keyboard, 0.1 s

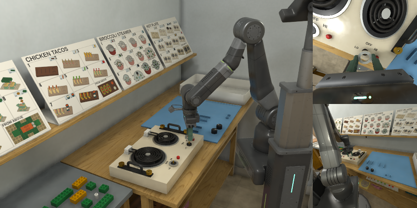R 138 717 1271, 0 100 0, -4 0 100, 40. Base. Camera 830, -1 39 92, 100 3 0

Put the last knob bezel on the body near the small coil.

> f2 x39
